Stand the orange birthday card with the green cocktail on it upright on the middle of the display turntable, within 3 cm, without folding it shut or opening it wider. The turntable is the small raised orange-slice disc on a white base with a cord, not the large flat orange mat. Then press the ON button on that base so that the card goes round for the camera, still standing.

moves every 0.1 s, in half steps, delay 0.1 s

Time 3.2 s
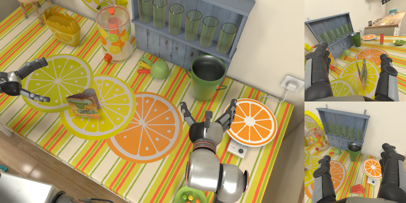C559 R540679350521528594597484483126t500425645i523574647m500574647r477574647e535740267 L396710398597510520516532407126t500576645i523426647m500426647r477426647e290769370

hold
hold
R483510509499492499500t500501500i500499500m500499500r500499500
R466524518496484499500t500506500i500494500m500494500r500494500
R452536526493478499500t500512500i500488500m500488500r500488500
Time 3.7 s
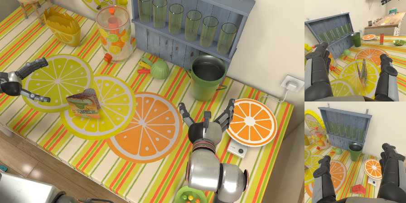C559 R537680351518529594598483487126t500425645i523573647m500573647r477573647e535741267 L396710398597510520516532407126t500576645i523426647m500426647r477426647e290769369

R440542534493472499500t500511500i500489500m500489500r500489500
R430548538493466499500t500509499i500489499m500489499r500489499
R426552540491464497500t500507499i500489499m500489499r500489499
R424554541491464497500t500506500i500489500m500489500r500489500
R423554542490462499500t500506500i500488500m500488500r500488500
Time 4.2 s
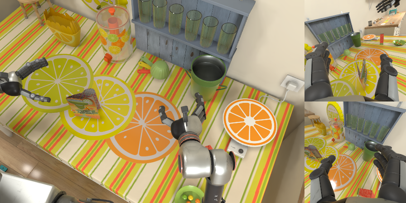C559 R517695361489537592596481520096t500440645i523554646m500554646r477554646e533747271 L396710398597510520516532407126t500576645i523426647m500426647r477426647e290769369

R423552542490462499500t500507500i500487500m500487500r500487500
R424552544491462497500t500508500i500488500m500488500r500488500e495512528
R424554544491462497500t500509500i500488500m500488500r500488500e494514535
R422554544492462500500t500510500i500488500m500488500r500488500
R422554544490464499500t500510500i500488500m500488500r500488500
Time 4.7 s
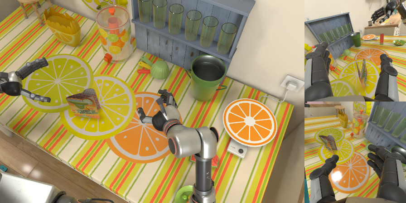C559 R494710373459546579583482553069t500450645i523536647m500536647r477536647e532750278 L396710398597510520516532407126t500576645i523426647m500426647r477426647e290769369

R424554544491464497500t500511500i500488500m500488500r500488500
R424554544491464497500t500510500i500488500m500488500r500488500
R423554545490462499500t500511500i500489500m500489500r500489500e475524578
R423554545490464499500t500512500i500495500m500495500r500495500
R420554545491464497500t500512500i500495500m500495500r500495500
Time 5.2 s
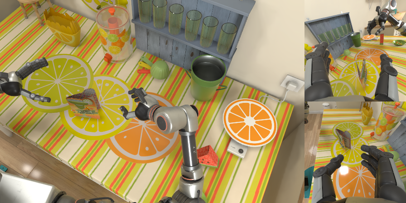C559 R475724383438552558561486578042t500462645i523521647m500521647r477521647e528753292 L396710398597510520516532407126t500576645i523426647m500426647r477426647e290769369

R422554544491464497500t500513499
R424552544491466497500t500513499
R430550541493468499500t500509498i500495499m500495499r500495499
R437544537493472499500t500502500i500499500m500499500r500499500
R450534526493478499500t500502500
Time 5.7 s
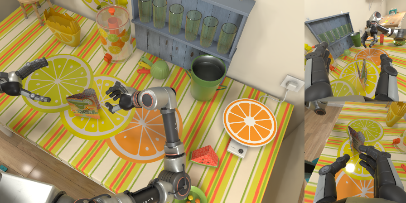C559 R453738394424557531533492594021t500478644i523517646m500517646r477517646e517757313 L396710398597510520516532407126t500576645i523426647m500426647r477426647e290769369

R464524520496484499500t500511496i500495498m500495498r500495498
R480512512t500501500i500502500m500502500r500502500
R494502503500498500500t500503499i500499499m500499499r500499499
Rt500498502i500504501m500504501r500504501
R501500499i500502501m500502501r500502501
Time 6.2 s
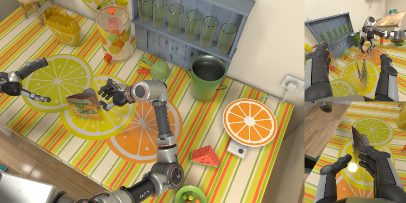C559 R447742397422558521523495597017t500482644i523516646m500516646r477516646e511758321 L396710398597510520516532407126t500576645i523426647m500426647r477426647e290769369

R499502499
R486510503
R472520506500502500500
R459526508
R455530509e473522508
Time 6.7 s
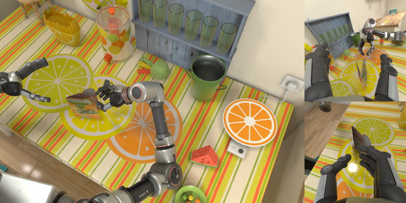C559 R441746398422559522523495597019t500481645i523518647m500518647r477518647e509761322 L396710398597510520516532407126t500576645i523426647m500426647r477426647e290769369

R458530506e475522506
R463526506e482518505
R470520505e485512505
R480516503
R490508502
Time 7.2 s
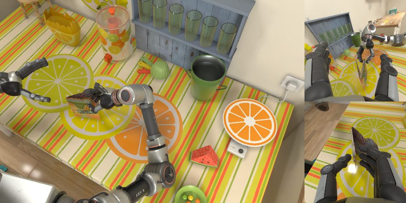C559 R432753400422558522524495597019t500481645i523518647m500518647r477518647e504765323 L396710398597510520516532407126t500576645i523426647m500426647r477426647e290769369

hold
R500500500
hold
Rt500503500i500497500m500497500r500497500
Rt500505500i500495500m500495500r500495500
Ri500495500m500495500r500495500
Rt500505500i500495500m500495500r500495500
Rt500505500i500495500m500495500r500495500
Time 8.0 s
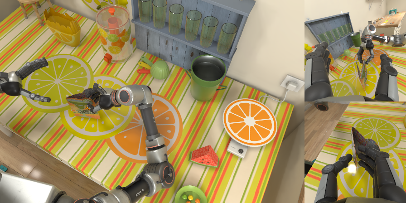C559 R431753400422558522524495597011t500485645i523514647m500514647r477514647e503765323 L396710398597510520516532407126t500576645i523426647m500426647r477426647e290769369

Rt500505500i500495500m500495500r500495500
Rt500505500i500495500m500495500r500495500
Rt500500499i500494500m500494500r500499500
Rt500503499i500498499m500498499r500498499
Rt500508496i500497498m500497498r500496498
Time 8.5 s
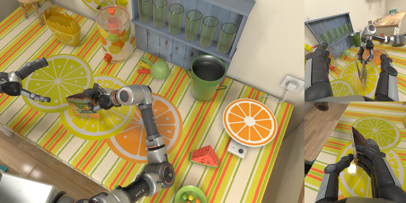C559 R432753400422558522524495597004t500487646i523508647m500508648r477510647e504765323 L396710398597510520516532407126t500576645i523426647m500426647r477426647e290769369

Rt500514494i500496497m500496497r500494497
Rt500515493i500495497m500494497r500493497
R500498500t500513494
R500490500i500494497
R500478500
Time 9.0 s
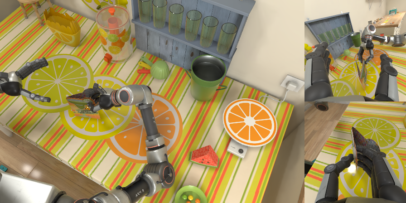C559 R432753400422558522524495597002t500489645i523509646m500509647r477509647e504765323 L396710398597510520516532407126t500576645i523426647m500426647r477426647e290769369

R500464500
R499456501
R499456501
R500462500
R500478500
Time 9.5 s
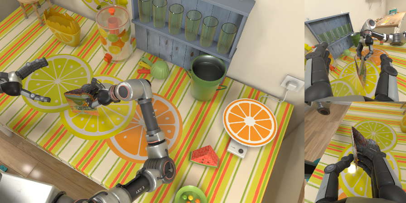C559 R431743400422559522524495597002t500489645i523509646m500509647r477509647e504759328 L396710398597510520516532407126t500576645i523426647m500426647r477426647e290769369

R500492500
hold
hold
R511488497500502500500
R524476495500506500500
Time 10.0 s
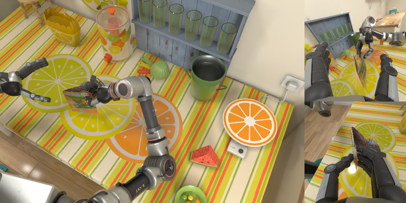C559 R432740400422559522524495597002t500489645i523509646m500509647r477509647e504759329 L396710398597510520516532407126t500576645i523426647m500426647r477426647e290769369

R537464494500508500500
R547456492500510500500
R554454491500512500500e527480487
R561454489500514500500e528480485
R563456489500514500500
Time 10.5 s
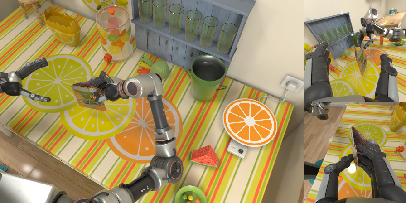C559 R446728398425558531535495594002t500489645i523509646m500509647r477509647e512753326 L396710398597510520516532407126t500576645i523426647m500426647r477426647e290769369

R565460488500516500500
R568464487499516501500
R568466487499516501500
R570470487500516500500
R572474486500516500500
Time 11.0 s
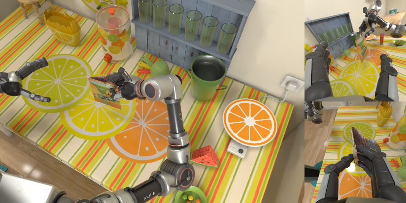C559 R465718395430558542549495587002t500489645i523509646m500509647r477509647e522746318 L396710398597510520516532407126t500576645i523426647m500426647r477426647e290769370

R572478486500516500500
R573482485500518500500
R575486486500518500500
R575490486500518500500e519490463
R576492484500518500500
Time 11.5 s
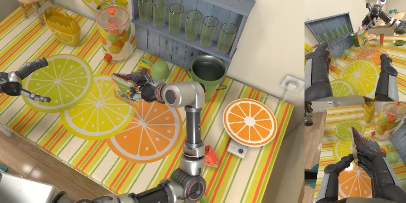C559 R485713391438558553562496578002t500489645i523509646m500509647r477509647e529743307 L396710398597510520516532407126t500576645i523426647m500426647r477426647e290769369

R575496483499518499500
R575498483499518499500
R576500484500518500500
R576500484501518499500
R573500485501518499500
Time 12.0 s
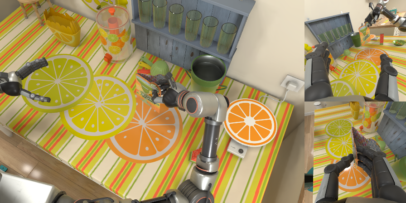C559 R505713388447558562574496568002t500489645i523509646m500509647r477509647e533740297 L396710398597510520516532407126t500576645i523426647m500426647r477426647e290769369

R573500485500518500500
R576500484500518500500e508492469
R576500484500518500500e507492473
R575500483499520499500e507492470
R573500485499520499500e508486472
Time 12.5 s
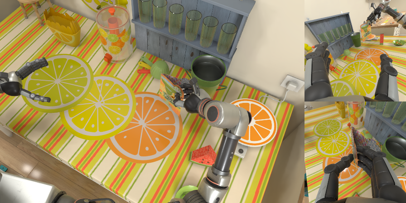C559 R528713383459558571585496552002t500489645i523509646m500509647r477509647e536738285 L396710398597510520516532407126t500576645i523426647m500426647r477426647e290769369

R575498486500518500500e507486473
R576500484500518500500e505488477
R576500484500520497500
R573502485500518497500
R573500485500518500500
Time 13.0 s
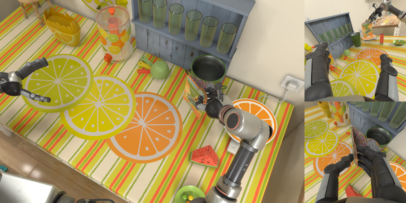C559 R549713379472558576593495537002t500489645i523509646m500509647r477509647e538734279 L396710398597510520516532407126t500576645i523426647m500426647r477426647e290769369

R575500486500520500500
R575502486500520500500
R575504486500518500500
R575506486499518499500e503490497
R576508487499520499500
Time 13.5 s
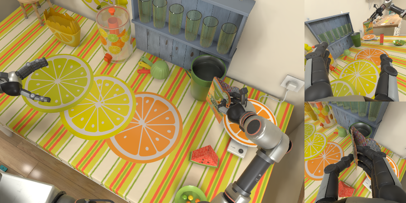C559 R571714375485558580598496521002t500489645i523509646m500509647r477509647e539730276 L396710398597510520516532407126t500576645i523426647m500426647r477426647e290769369

R575510489501520499500i500494498m500493497
R573516490501518499500
R573522493499518499500
R569530497499518499500
R562538502500518500500
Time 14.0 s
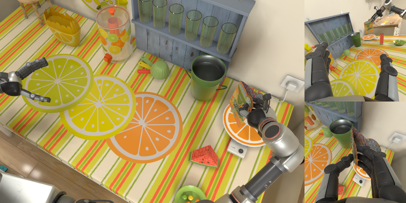C559 R589718373498559581600496506002t500489645i523509646m500509646r477509646e540728277 L396710398597510520516532407126t500576645i523426647m500426647r477426647e290769370

R551546505500514500500
R541552509500512500500
R533552512499510499500
R526548511500508497500
R520542508501506499500e495520511
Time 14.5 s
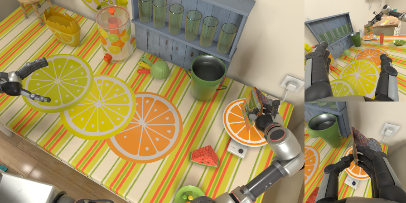C559 R602732376507559581600496494002t500489645i523509646m500509646r477509646e539731280 L396710398597510520516532407126t500576645i523426647m500426647r477426647e290769370

R517540505500504500500e493518513
R511536505
R506530503500502500500
R501524501500502500500
R500518500
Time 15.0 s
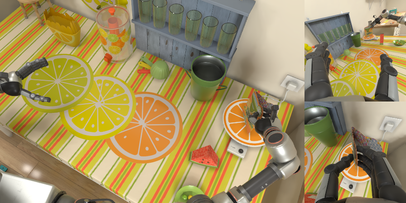C559 R605742377509558581600496492002t500489645i523509646m500509646r477509646e538735282 L396710398597510520516532407126t500576645i523426647m500426647r477426647e290769369

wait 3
R500502500t500506498i500497499m500496499r500497499
Rt500501500i500499500m500499500r500499500
Rt500499500i500501500m500501500r500501500
Rt500498500i500502500m500502500r500502500
Ri500503500m500503500r500502500
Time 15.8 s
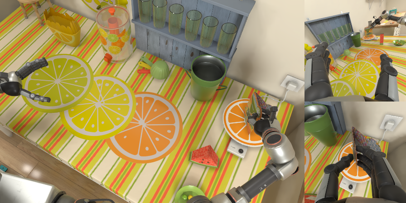C559 R605743376509558581600496492005t500487645i523509647m500510647r477510647e537735281 L396710398597510520516532407126t500576645i523426647m500426647r477426647e290769369

Rt500497500i500503500m500503500r500503500
Rt500493500i500507500m500507500r500507500
Rt500494500
Ri500505500
Ri500503500
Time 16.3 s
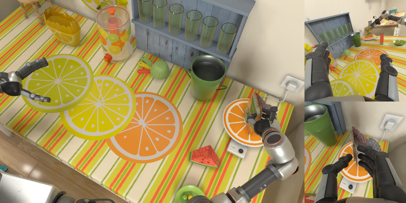C559 R605743376509558581600496492017t500482645i523516647m500516647r477516647e537735281 L396710398597510520516532407126t500576645i523426647m500426647r477426647e290769369

hold
hold
R498494493
R498482479
R496474460
R493468444
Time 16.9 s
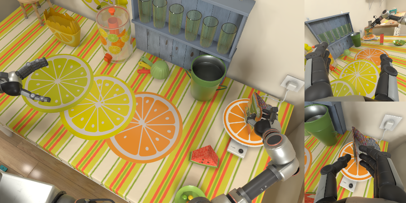C559 R605741375509559581600496492020t500480645i523518647m500517647r477518647e538735279 L396710398597510520516532407126t500576645i523426647m500426647r477426647e290769369

R478486437503500503500e492522442
R455520437507498504500e475562437
R450556446506498506500e464582443
R461580460504500504500
R473592479
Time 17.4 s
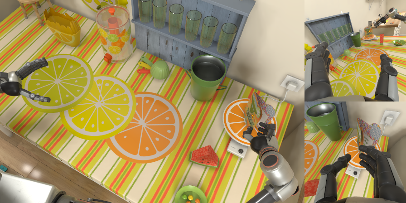C559 R596745358508556583600498492020t500480645i523518647m500518647r477518647e531749261 L396710398597510520516532407126t500576645i523426647m500426647r477426647e290769370

R483592495501498501500
R489586503
R493576504
R494566503
R496556501
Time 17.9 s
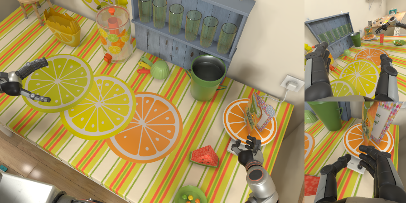C559 R592766357507555584600499492020t500480645i523518647m500518647r477518647e525759260 L396710398597510520516532407126t500576645i523426647m500426647r477426647e290769370

R497544500e486522509
R500534500
R500520500
R500508500
hold
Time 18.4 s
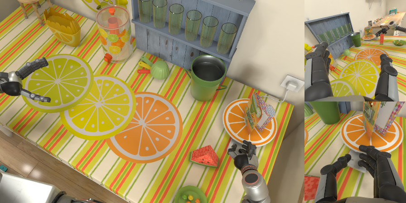C559 R592777357507555584600499492020t500480645i523518647m500518647r477518647e522764261 L396710398597510520516532407126t500576645i523426647m500426647r477426647e290769370

hold
hold
R499504501
R499508501
R500508500
R500506500
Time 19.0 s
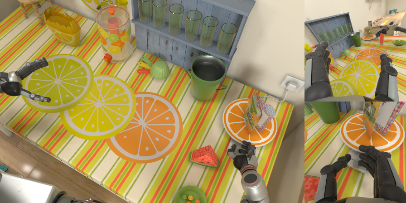C559 R591778357507555583600499492020t500480645i523518647m500518647r477518647e521765261 L396710398597510520516532407126t500576645i523426647m500426647r477426647e290769370

R500508500
R500508500
R500508500
R500510500
R500500500
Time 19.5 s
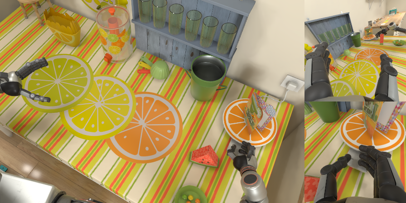C559 R591780357507554584600499492020t500480645i523518647m500518647r477518647e521765262 L396710398597510520516532407126t500576645i523426647m500426647r477426647e290769370

hold
hold
hold
hold
hold
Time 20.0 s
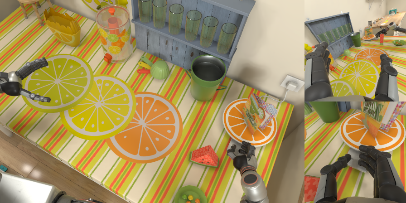C559 R591780357507555584600499492020t500480645i523518647m500518647r477518647e521765261 L396710398597510520516532407126t500576645i523426647m500426647r477426647e290769370

R500484500
R500464500
R500440494
R498420487
R497408477
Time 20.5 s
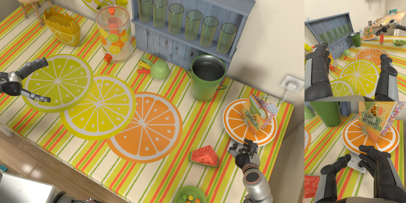C559 R591767355507555583600499492020t500480645i523518647m500518647r477518647e524760259 L396710398597510520516532407126t500576645i523426647m500426647r477426647e290769370

R497406469e517466480
R496414460e512472481
R498428459
R498452465
R498470476
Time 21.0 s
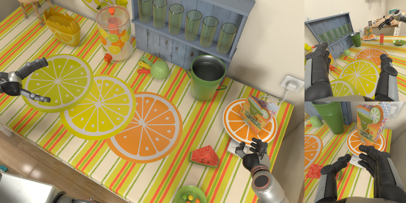C559 R591746345507555583600499492020t500480645i523518647m500518647r477518647e527753253 L396710398597510520516532407126t500576645i523426647m500426647r477426647e290769369

R500486489
hold
R500502500
hold
hold
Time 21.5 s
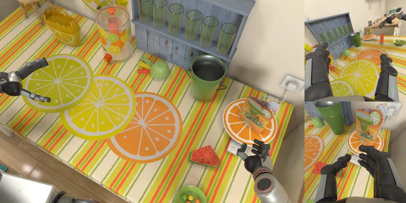C559 R590745344507555583600499492020t500480645i523518647m500518647r477518647e527752252 L396710398597510520516532407126t500576645i523426647m500426647r477426647e290769369

hold
hold
hold
hold
hold
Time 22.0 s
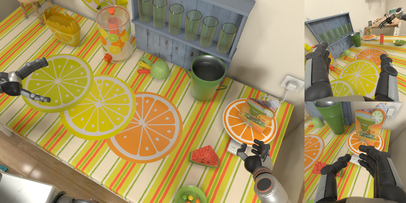C559 R590745344507555583600499492020t500480645i523518647m500518647r477518647e527752252 L396710398597510520516532407126t500576645i523426647m500426647r477426647e290769369

hold
hold
hold
hold
hold
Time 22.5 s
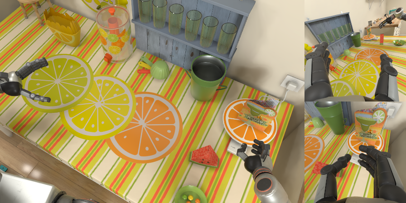C559 R590745344507555583600499492020t500480645i523518647m500518647r477518647e527752252 L396710398597510520516532407126t500576645i523426647m500426647r477426647e290769369

hold
hold
hold
hold
hold
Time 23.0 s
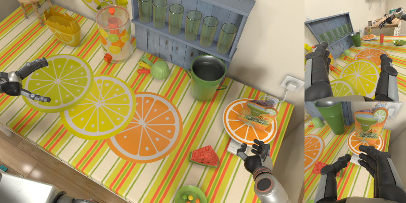C559 R590745344507555583600499492020t500480645i523518647m500518647r477518647e527752252 L396710398597510520516532407126t500576645i523426647m500426647r477426647e290769369

done
